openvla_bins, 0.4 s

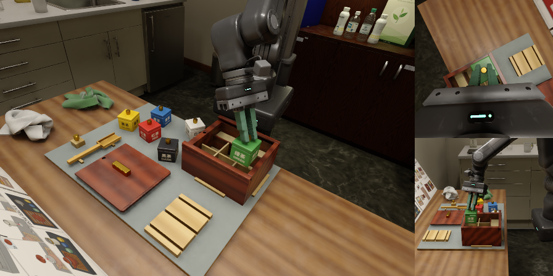R 97 -6 584, 19 96 21, -85 27 -46, 14. Base. Camera 539, 8 -79 -61

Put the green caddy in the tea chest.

126 140 137 131 129 128 0 128 128 128
